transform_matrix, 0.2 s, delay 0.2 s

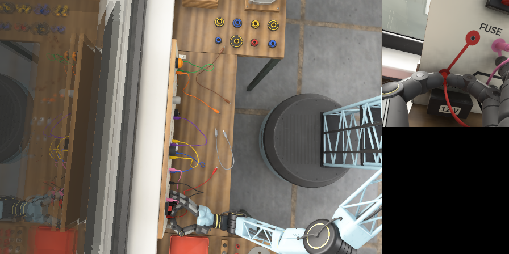R 858 382 94, 100 -8 4, -8 -97 21, 4, tips 0 -15 159, 30 95 176, 0 12 161, -30 95 176. Base. Camera 792 120 1467, 0 -9 -100, -100 -3 1
matrix: -0.025 -0.085 0.996 0.858 0.209 -0.975 -0.078 0.382 0.978 0.207 0.042 0.094; gripper: 0.004; thumb: 0.000 -0.015 0.159; index: 0.030 0.095 0.176; middle: 0.000 0.012 0.161; ring: -0.030 0.095 0.176
base: 0.000 0.000 0.000

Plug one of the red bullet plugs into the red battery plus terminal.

matrix: -0.006 -0.095 0.995 0.855 0.206 -0.974 -0.092 0.383 0.979 0.205 0.025 0.094; gripper: 0.007; thumb: 0.000 -0.017 0.158; index: 0.030 0.123 0.158; middle: 0.000 0.014 0.160; ring: -0.030 0.122 0.159
base: 0.000 0.000 -0.001
